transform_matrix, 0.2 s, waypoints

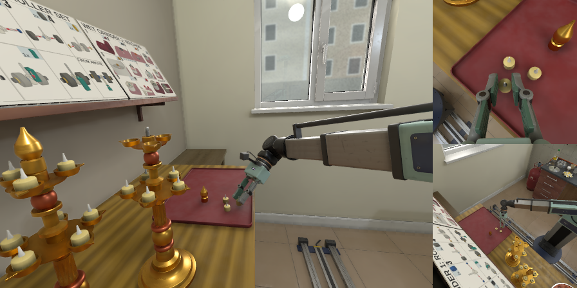R 525 -503 42, 57 48 -67, 65 -76 0, 22. Camera 474 121 403, 19 -95 -25, -98 -18 -6
matrix: 0.510 0.647 0.566 0.525 0.434 -0.762 0.480 -0.503 0.743 0.001 -0.670 0.042; gripper: 0.022

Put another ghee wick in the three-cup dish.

matrix: 0.510 0.648 0.566 0.538 0.435 -0.762 0.480 -0.485 0.742 0.001 -0.670 0.085; gripper: 0.020
